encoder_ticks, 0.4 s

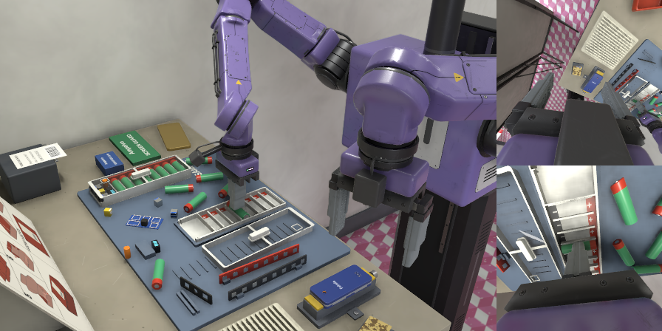R joints 139 38 34 122 98 66 42, 420 -185 841, 0 0 -100, -4 -100 0, 0. L joints 145 38 47 85 -13 -112 84, 522 256 1067, 0 0 -100, 27 -96 0, 94. Torso joints 646. Base. Camera 991 600 1505, -52 -68 -51, -80 61 0
3632,2477,2433,3437,3160,2795,2523,0,3696,2485,2581,3016,1896,771,2998,94,646,0,0,2048

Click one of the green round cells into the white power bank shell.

3602,2469,2429,3427,3148,2772,2536,0,3689,2478,2582,3004,1898,770,2995,94,645,0,0,2048
